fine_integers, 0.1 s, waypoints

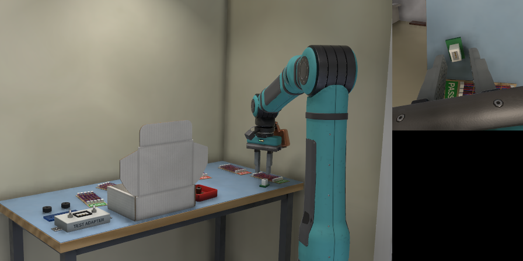R 271 -523 60, 0 1 -100, 96 -28 0, 30. Camera 78 1273 498, 23 -96 -17, -97 -24 2
27091,-52285,6033,-25049,-18868,-77,2962

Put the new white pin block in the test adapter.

26713,-52643,5920,-25084,-18820,36,2962
